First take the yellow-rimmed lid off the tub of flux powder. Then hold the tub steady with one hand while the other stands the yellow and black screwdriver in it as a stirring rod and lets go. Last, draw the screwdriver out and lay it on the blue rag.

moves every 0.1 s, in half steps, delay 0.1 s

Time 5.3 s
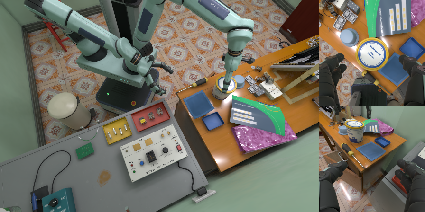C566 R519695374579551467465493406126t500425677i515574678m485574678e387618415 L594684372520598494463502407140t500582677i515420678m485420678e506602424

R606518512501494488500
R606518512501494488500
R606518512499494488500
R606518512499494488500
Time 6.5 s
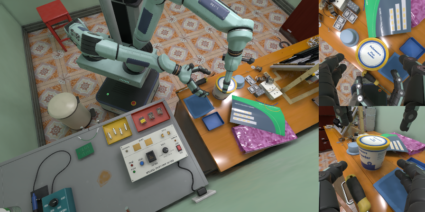C566 R573707378591535478477500403126t500425677i515574678m485574678e425656399 L594684372520598494463502407140t500582677i515420678m485420678e506602424

hold
hold
R524506494t500502500i500498500m500498500 L504522500t500498500i500502500m500502500
R549514487t500505500i500495500m500495500 L508542497t500494500i500505500m500505500
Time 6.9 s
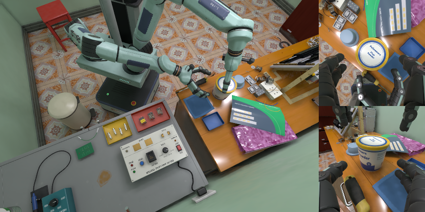C566 R574707377591534478477500403126t500425677i515573678m485573678e426657399 L594685372520598494463502407139t500581677i515420678m485420678e506603423

R567524484i500495500m500495500 L512552497t500495500i500505500m500505500
R569526481i500495500m500495500 L510548497500498500500t500497501i500503501m500503501
R561520482t500502500 L506538497t500486502i500511502m500511502
R553516487t500502500 L504530498t500501500i500501500m500501500
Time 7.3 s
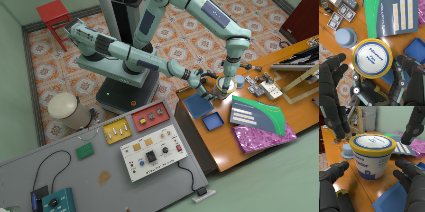C566 R588713373591535479477500403115t500430677i515568678m485568678e442664410 L596695372520598495464502407125t500574678i515426679m485426679e509604421

R541512488t500500501i500497500m500497500 L502514500t500498500i500503500m500503500
R531508493t500508501i500492501m500492501 L500504502t500506498i500496499m500496499
R518502496t500501500i500499500m500499500 Li500497499m500497499
Ri500502500m500502500
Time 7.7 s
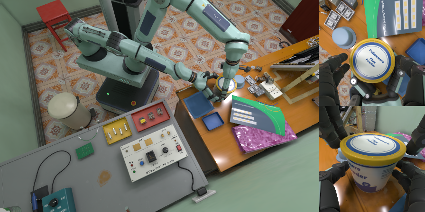C566 R595715372591535479477500403106t500435677i515563678m485563678e451670418 L597697372520598495464502407125t500575677i515427679m485427679e510604420

hold
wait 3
Rt500504500i500497500m500497500 Lt500494500i500504500m500504500
Rt500508500i500493500m500493500 Lt500491500i500507500m500507500
Rt500511500i500490500m500490500 Lt500489500i500510500m500510500
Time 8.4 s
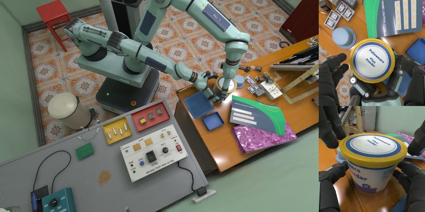C566 R595715372591534478477500403109t500434677i515565678m485565678e451670418 L597697372520598495464502407123t500573676i515427678m485427678e510604420

Rt500509500i500489500m500489500 Lt500491500i500511500m500511500
Rt500495500i500495500m500495500 Lt500501501i500502501m500502501
Rt500502500i500495500m500496500 Lt500488502i500510501m500510501
R500500500t500520500i500484500m500485500 Lt500471501i500522501m500522501
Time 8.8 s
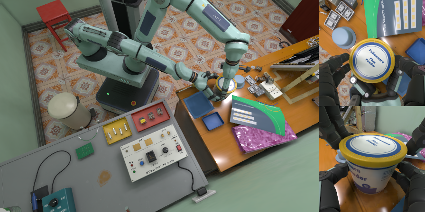C566 R595715372591534478477500403099t500437677i515558678m485557678e451670418 L597697372520598495464502407113t500569677i515434678m485434678e510604420

Rt500537496i500474498m500474498 Lt500460497i500530499m500531499
Rt500540494i500470497m500471497 Li500530499
Rt500543492i500466495m500468495 Lt500458494i500534497m500534497
Rm500467495
Lt500458495
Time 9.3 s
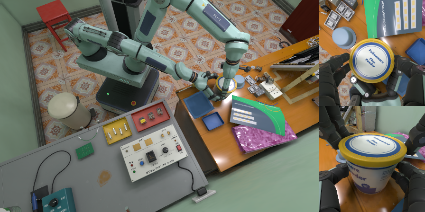C566 R595715372591534478477500403094t500440677i515557678m485556678e451670418 L597697372520598494464502407108t500567677i515436678m485436678e510604420

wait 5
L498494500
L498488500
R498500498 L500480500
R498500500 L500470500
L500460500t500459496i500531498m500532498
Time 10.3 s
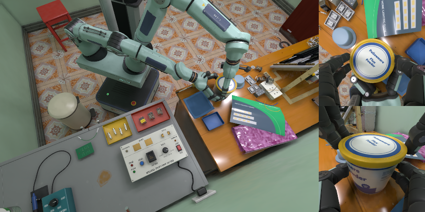C566 R595715372591534478477500403094t500440677i515557678m485556678e450670418 L597695371520598495464502407108t500567677i515437678m485436678e509604421

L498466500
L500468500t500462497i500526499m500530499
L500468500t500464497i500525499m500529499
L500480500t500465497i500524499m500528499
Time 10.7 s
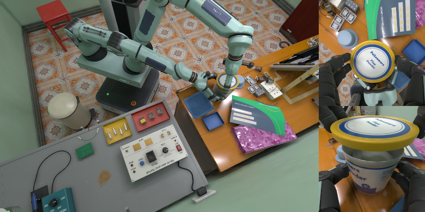C566 R595715372591534478477500403094t500440677i515557678m485556678e451670418 L597688371520598494464502407107t500566677i515439678m485436678e508603422

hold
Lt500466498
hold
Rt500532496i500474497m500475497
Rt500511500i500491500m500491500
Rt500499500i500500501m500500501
